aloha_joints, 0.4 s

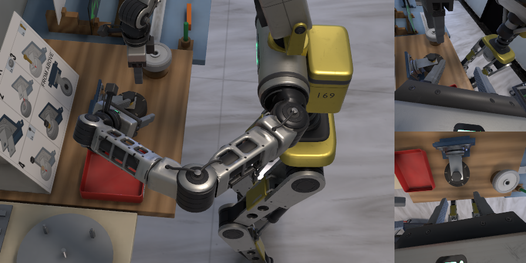R joints 137 4 -129 89 -37 68 51, 423 -8 223, 0 0 -100, 9 -100 0, 61. L joints 102 48 -102 83 155 -88 88, 412 137 232, -47 -70 -55, -83 56 0, 68. Torso joints 410. Base. Camera 273 1144 1576, -1 -58 -82, -100 -3 3
[1.784, 0.832, -1.787, 1.455, 2.713, -1.536, 1.543, 0.62, 2.398, 0.074, -2.258, 1.553, -0.640, 1.187, 0.889, 0.55, 0.410, 0.000, 0.000, 0.000]

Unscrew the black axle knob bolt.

[1.394, 0.926, -1.531, 1.493, 2.765, -1.292, 1.539, 0.55, 2.197, 0.034, -2.260, 1.456, -0.781, 1.127, 1.776, 0.49, 0.411, 0.000, 0.000, 0.000]
